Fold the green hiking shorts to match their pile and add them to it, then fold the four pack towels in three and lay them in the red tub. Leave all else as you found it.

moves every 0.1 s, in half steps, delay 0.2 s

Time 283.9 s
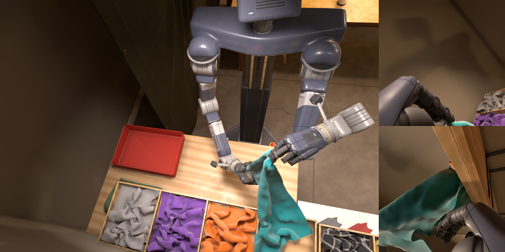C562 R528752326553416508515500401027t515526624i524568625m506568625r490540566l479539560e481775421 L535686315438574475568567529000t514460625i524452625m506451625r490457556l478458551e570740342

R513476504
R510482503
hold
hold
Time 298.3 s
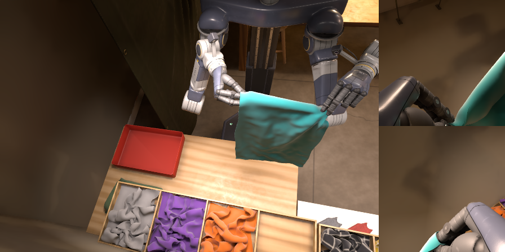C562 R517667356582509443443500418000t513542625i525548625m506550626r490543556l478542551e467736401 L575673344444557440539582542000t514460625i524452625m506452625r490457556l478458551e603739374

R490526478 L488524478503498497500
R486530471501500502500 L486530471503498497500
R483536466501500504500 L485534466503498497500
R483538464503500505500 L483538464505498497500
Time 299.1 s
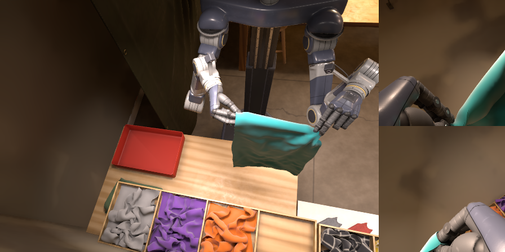C562 R512680343582514444443500418000t513542625i525548625m506550626r490543556l478542551e468749410 L570686330448563442541578547000t514460625i524451625m506452625r490457556l478458551e599750381

R483538464503500503500 L484538462503498497500
R483538464503500503500e497514518 L484538462505498497500
R483540464501500504500e495512517 L483538464505498497500
R481538463501502504500 L483538464503498497500
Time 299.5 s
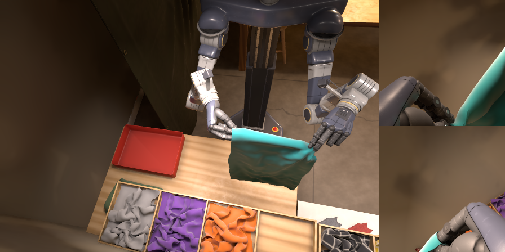C562 R508689334581518444443500418000t513542625i525548625m506550626r490543556l478542551e468753414 L566695321451566443543575551000t514460625i524451625m506452625r490457556l478458551e597754385

R483538464503502503500 L484538462504496495500
R486538463503500503500 L484538462504496495500
R486540463501500504500 L483540464503498497500
R483540464501502504500 L485538464505498497500
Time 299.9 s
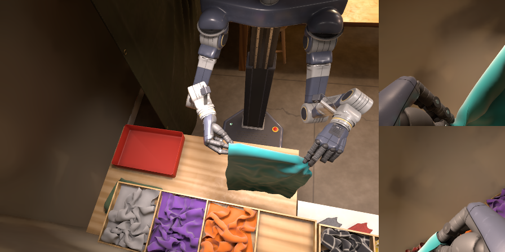C562 R504699325580522444443500418000t513542625i525548625m506550626r490543556l478542551e468755417 L562704312455570445544571554000t514460625i524451625m506452625r490457556l478458551e595756387

R485536466503502503500 L485534464503496497500
R486532469503500503500 L486532469503498497500
R488524476 L490526476503498497500
R492516485499500502500 L492516483
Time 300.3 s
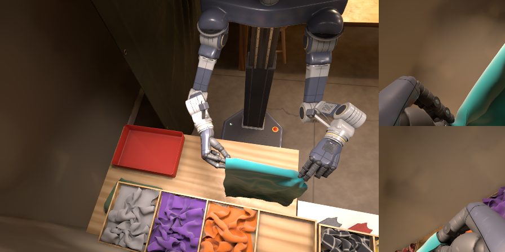C562 R501708317580525445443500418000t513542625i525548625m506550626r490543556l478542551e469756417 L559713304457573446545569557000t514460625i524451625m506452625r490457556l478458551e594757388

R497508495 L495508494
R499502502
L503498505500500500500
hold
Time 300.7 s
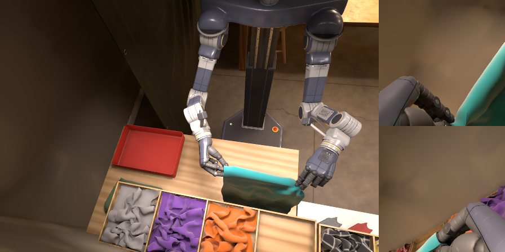C562 R499711313580526445443500418000t513542625i525548625m506550626r490543556l478542551e469756418 L557717300459574447545567559000t514460625i524451625m506452625r490457556l478458551e594757388

hold
L499498502
hold
R501496502 L499496502
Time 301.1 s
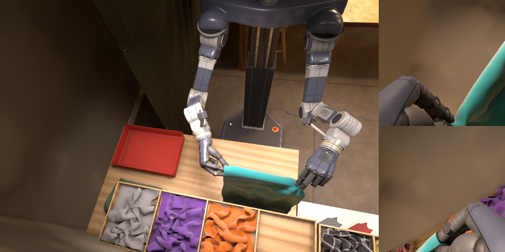C562 R499711313579526445443500418000t513542625i525548625m506550626r490543556l478542551e469756418 L558717300458574447545567559000t514460625i524451625m506452625r490457556l478458551e594757388

hold
hold
hold
hold
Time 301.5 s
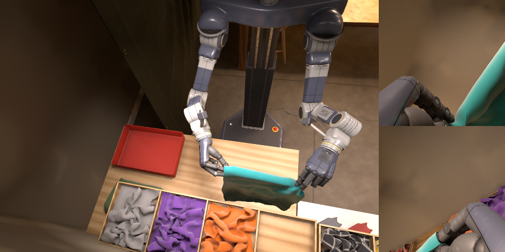C562 R499711313579526445443500418000t513542625i525548625m506550626r490543556l478542551e469756417 L558716300459574447545567559000t514460625i524451625m506452625r490457556l478458551e594757388

hold
hold
hold
hold
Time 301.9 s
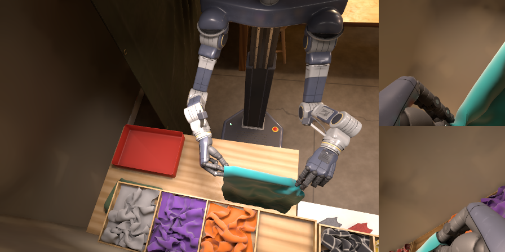C562 R499711313579526445443500418000t513542625i525548625m506550626r490543556l478542551e469756417 L558716300459574447545567559000t514460625i524451625m506452625r490457556l478458551e594757388

hold
hold
hold
hold
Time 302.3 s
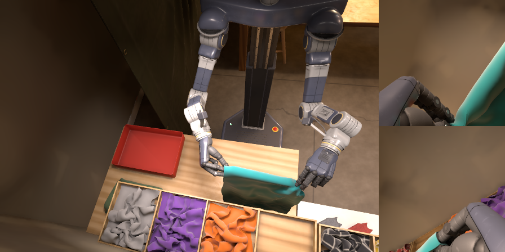C562 R499711313579526445443500418000t513542625i525548625m506550626r490543556l478542551e469756417 L558716300459574447545567559000t514460625i524451625m506452625r490457556l478458551e594757388

hold
hold
hold
hold
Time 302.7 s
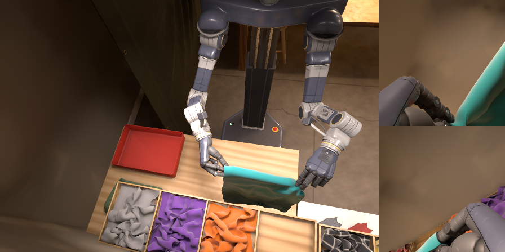C562 R499711313579526445443500418000t513542625i525548625m506550626r490543556l478542551e469756417 L558716300459574447545567559000t514460625i524451625m506452625r490457556l478458551e594757388

hold
hold
hold
hold
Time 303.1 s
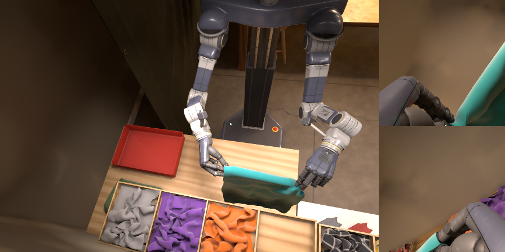C562 R499711313579526445443500418000t513542625i525548625m506550626r490543556l478542551e469756417 L558716300459574447545567559000t514460625i524451625m506452625r490457556l478458551e594757388

hold
hold
hold
hold
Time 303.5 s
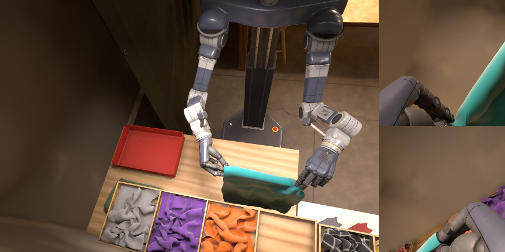C562 R499711313579526445443500418000t513542625i525548625m506550626r490543556l478542551e469756417 L558716300459574447545567559000t514460625i524451625m506452625r490457556l478458551e594757388

hold
R498508493 L498508493
R494520484 L496520484
R492534477 L494532477
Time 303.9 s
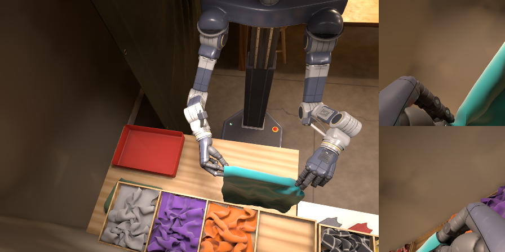C562 R499712312579526445443500418000t513542625i525548625m506550626r490543556l478542551e469756417 L557717299459574447545567559000t514460625i524451625m506452625r490457556l478458551e594757388

R491544474 L493540473
R492554477 L495550476
R495560482 L495558482
R496564491e503514518 L497562489
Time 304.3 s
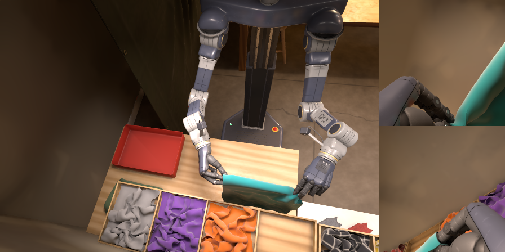C562 R497721306580526445443500418000t513542625i525548625m506550626r490543556l478542551e470758419 L556726293459574447545567559000t514460625i524451625m506452625r490457556l478458551e593759390

R498564499 L501562498
R501562517 L503558518
R507556533501500502500 L507554533501498498500
R510550545 L511548543502498499500
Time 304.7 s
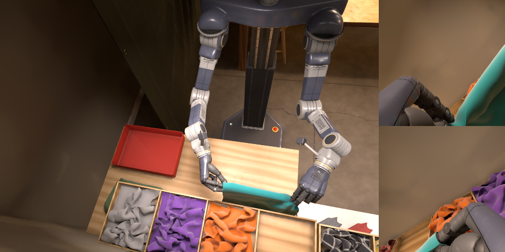C562 R497736306580526445443500418000t513542625i525548625m506550626r490543556l478542551e472762425 L556740293458574447545567559000t514460625i524451625m506452625r490457556l478458551e594764397

R512544551501500502500 L511542549503498497500
R513540554503498505500 L512538551503498497500
R513538556503498505500 L512536553505500497500
R513538556503498503500 L512536553505500497500
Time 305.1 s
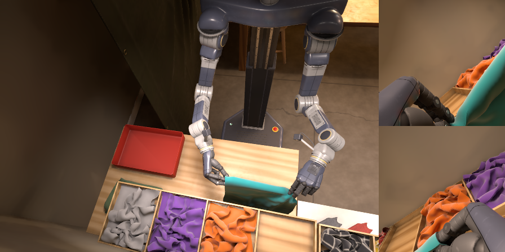C562 R500747316579529446444500417000t513542625i525548625m506550626r490543556l478542551e477769436 L558750303461576448546565561000t514460625i524451625m506452625r490457556l478458551e595770409

R513538554503496503500 L512538553505498497500
R512540553503496505500 L512540551505498497500
R512542551503498505500 L510540551506498495500
R512544551503498505500 L511542549506498495500
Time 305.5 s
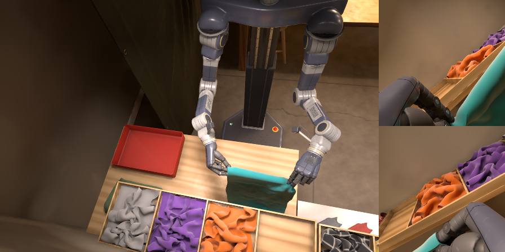C562 R502756328579533448445500416000t513542625i525548625m506550626r490543556l478542551e483774448 L561759314463579450546562564000t514460625i524451625m506452625r490457556l478458551e596774421

R513546550503496505500 L509544546505498497500
R511546549503496505500 L509544546505498497500
R511546547503498505500 L509546546506498495500
R511548547505498506500 L510546545506498495500
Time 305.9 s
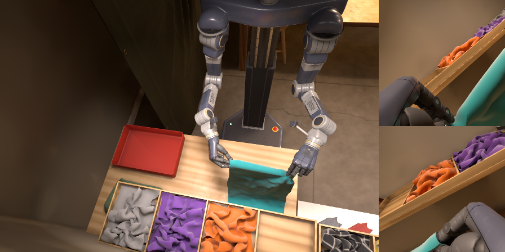C562 R505766339579537450447500415000t513542625i525548625m506550626r490543556l478542551e491776460 L563769325466581453547558567000t514460625i524451625m506452625r490457556l478458551e597776434

R511548547503496505500 L510546545507498496500
R511548547503496505500 L510546545505498497500
R509548546503498505500 L509548546505498497500
R509548546503498505500 L510546545506498495500
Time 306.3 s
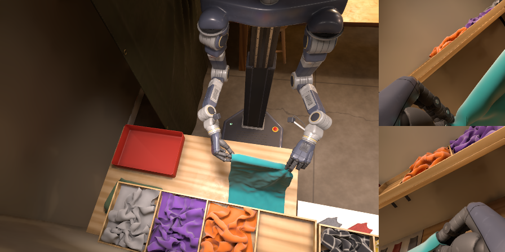C562 R507778350578541453448500414000t513542625i525548625m506550626r490543556l478542551e500775470 L565780335469584456547554570000t514460625i524451625m506452625r490457556l478458551e598775447

R511548547503498505500 L510546545506498495500
R511548547503496505500 L509546546506498495500
R509550546503496505500e539484530 L509546546505498497500
R511548547505498506500e537482530 L510546545505498497500
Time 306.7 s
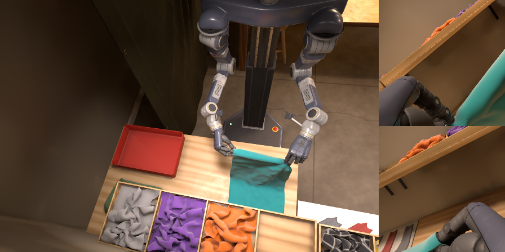C562 R509789360577545455450500414000t513542625i525548625m506550626r490543556l478542551e509772479 L568791345473587459548549573000t514460625i524451625m506452625r490457556l478458551e599773459

R512544545503498505500e529484529 L511544543506498495500
R506526529 L505526526
R501508511 L501508511
L499500502
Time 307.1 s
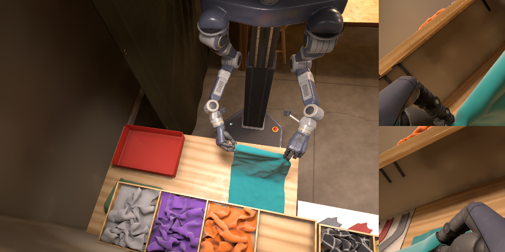C562 R511798369576548457451500413000t513542625i525548625m506550626r490543556l478542551e515769485 L569799353475589461548546575000t514460625i524451625m506452625r490457556l478458551e600770467

R500500500502500501500
R500498500
hold
hold
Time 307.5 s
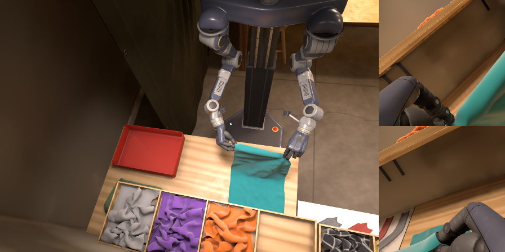C562 R511798368576548457451500413000t513542625i525548625m506550626r490543556l478542551e515769485 L569800353475589462548546575000t514460625i524451625m506451625r490457556l478458551e600770467

hold
hold
hold
hold
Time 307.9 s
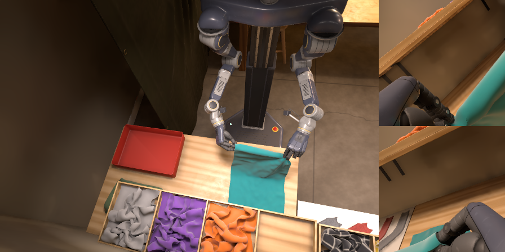C562 R511798368576548457451500413000t513542625i525548625m506550626r490543556l478542551e515769485 L569800353475589462548546575000t514460625i524451625m506451625r490457556l478458551e600770467

hold
R504520522499498502500 L504520522502498499500
R509542542501498504500 L509540540505498497500
R513548550503498505500 L509546546505498497500
R513548550502498507500 L509546546505498497500
R511550547502498507500 L509548546505498497500
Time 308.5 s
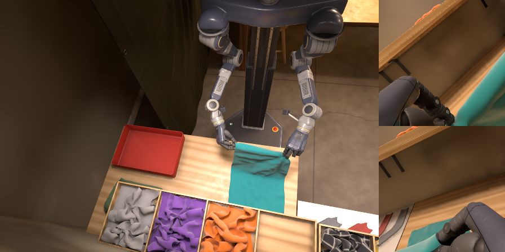C562 R512804374576550458452500412000t513542625i525548625m506550626r490543556l478542551e518766489 L571805358477590464548543577000t514460625i524451625m506451625r490457556l478458551e601767473

R510548545503496505500 L510548545505496497500
R510550545503496505500 L511548543505496497500
R511550547503498505500 L508548544506498495500
R511548547503498505500 L510546545506498495500
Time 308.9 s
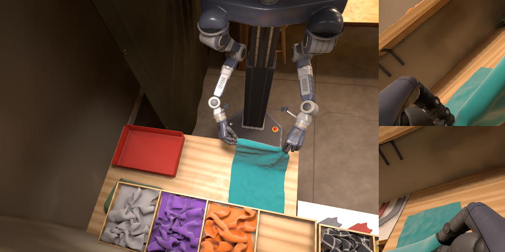C562 R515815384574554461454500411000t513542625i525548625m506550626r490543556l478542551e522763493 L573816368479592466546539579000t515460625i524451625m506451625r490457556l478458551e603762480

R511546547503498505500 L509546546505498497500
R511546549503498505500 L509546546505498497500
R511546549503498505500e497490518 L511544547506498495500
R511544549503496505500e495492517 L509542548506498495500
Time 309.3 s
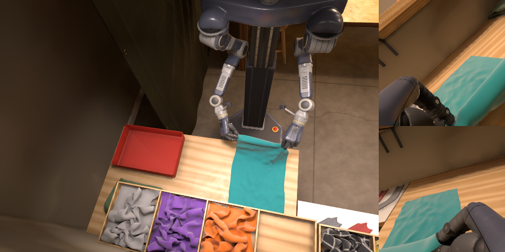C562 R517826395573558463455500411000t513542625i525548625m506550626r490543556l478542551e525760496 L575827378482594470546535582000t515460625i524451625m506451625r490457556l478458551e606759485

R510544551503496505500e503492511 L509542548507498498500
R512542551503498505500e502490513 L510540551505498497500
R512540551503498505500e502490513 L512538551505498497500
R512536551503498505500e500492513 L511534549505498497500
